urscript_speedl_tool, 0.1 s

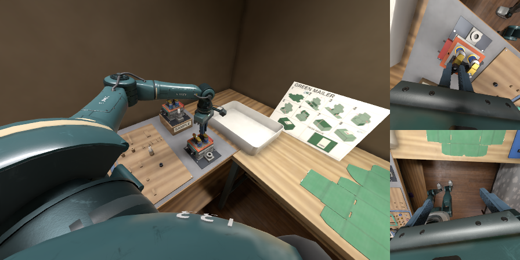R 452 90 -8, 0 100 0, 79 0 -62, 110. L 43 451 497, 0 100 0, -56 0 -83, 16. Base. Head 38 42. Camera 583, 0 67 74, 100 0 0

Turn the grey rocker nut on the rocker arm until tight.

speedl(in_tool([0.000, 0.000, 0.000, 0.00, 0.00, 0.00]), a=5) # right
rq_move(0) # right
speedl(in_tool([0.000, 0.000, 0.000, 0.00, 0.00, 2.17]), a=5) # left
rq_move(234) # left
set_base([0.000, 0.000, 0.00])
set_head([0.00, 0.00])
